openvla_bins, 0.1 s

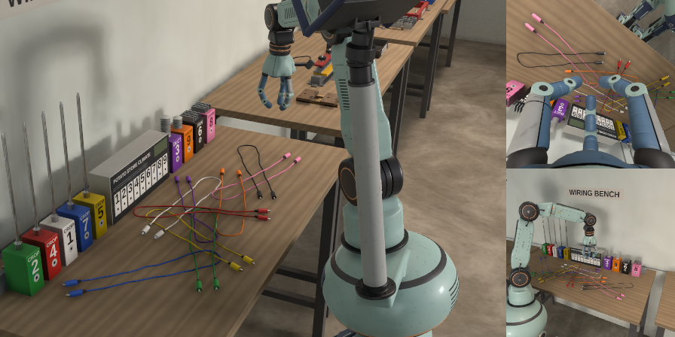R 69 -188 2001, -3 90 44, -37 40 -84, 30, tips 0 -23 147, 20 11 147, -20 11 146. Base. Camera 1005, 3 -89 -45

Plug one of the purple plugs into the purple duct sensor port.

128 134 131 128 128 128 54 128 128 128 128 128 128 128 128 128 128 128 128
